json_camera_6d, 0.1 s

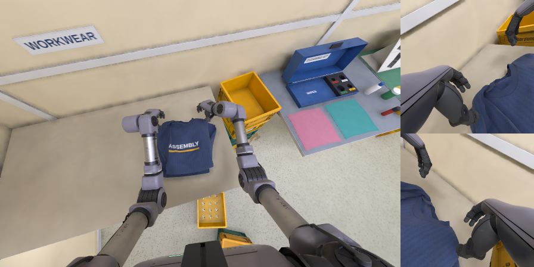R 16 -113 805, -17 38 91, -52 -82 25, 51, tips 15 14 124, 23 80 125, 5 80 125, -14 80 122, -35 80 110. L -229 -66 775, 13 36 92, -9 93 -35, 53, tips 15 -13 124, 24 -81 125, 5 -81 125, -14 -81 122, -35 -81 110. Base. Camera 834, 0 -36 -93
{"right": {"position": [0.016, -0.113, 0.805], "rotation": [-0.837, 0.430, -0.340, -0.520, -0.817, 0.248], "gripper": 0.051, "thumb": [0.015, 0.014, 0.124], "index": [0.023, 0.080, 0.125], "middle": [0.005, 0.080, 0.125], "ring": [-0.014, 0.080, 0.122], "little": [-0.035, 0.080, 0.110]}, "left": {"position": [-0.229, -0.066, 0.775], "rotation": [0.988, 0.039, -0.152, -0.091, 0.931, -0.353], "gripper": 0.053, "thumb": [0.015, -0.013, 0.124], "index": [0.024, -0.081, 0.125], "middle": [0.005, -0.081, 0.125], "ring": [-0.014, -0.081, 0.122], "little": [-0.035, -0.081, 0.110]}, "base": [0.000, 0.000, 0.000]}

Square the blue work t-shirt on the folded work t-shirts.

{"right": {"position": [0.012, -0.110, 0.820], "rotation": [-0.859, 0.392, -0.330, -0.483, -0.835, 0.263], "gripper": 0.050, "thumb": [0.015, 0.014, 0.124], "index": [0.023, 0.079, 0.125], "middle": [0.005, 0.080, 0.125], "ring": [-0.014, 0.079, 0.122], "little": [-0.035, 0.080, 0.110]}, "left": {"position": [-0.227, -0.065, 0.788], "rotation": [0.989, 0.008, -0.151, -0.065, 0.924, -0.377], "gripper": 0.056, "thumb": [0.015, -0.012, 0.124], "index": [0.024, -0.083, 0.125], "middle": [0.005, -0.083, 0.125], "ring": [-0.014, -0.082, 0.122], "little": [-0.035, -0.083, 0.110]}, "base": [0.000, 0.000, 0.000]}
